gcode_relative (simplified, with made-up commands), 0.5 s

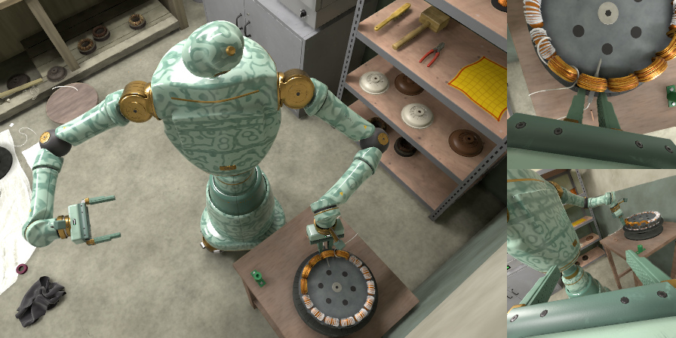R 351 -345 319, -22 96 -18, 97 20 -13, 110. L 441 311 121, 28 6 -96, 14 -99 -2, 21. Base. Camera 809 109 1380, -48 -1 -88, 6 100 -5

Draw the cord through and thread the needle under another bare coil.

T2 G91 G1 X0.1 Y-0.3 Z26.1
